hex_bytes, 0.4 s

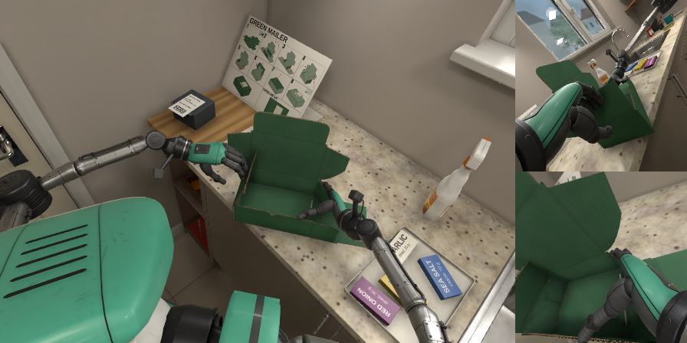R 177 740 534, -86 40 31, 41 19 89, 96, tips 20 -37 106, 21 128 108, 4 129 109, -12 131 104, -31 125 83. L -35 676 555, 56 83 -4, -82 56 8, 51, tips 15 -14 124, 21 -79 125, 4 -81 125, -12 -79 122, -28 -82 109. Base. Camera 1708, 4 76 65, 100 -5 0

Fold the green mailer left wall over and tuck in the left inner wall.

80080080080080080000080080080080C80C7F980E8187F98008008008008008007D678F9A56877E38E57A48008008008008008007FD8117FE800800800800800800800800800
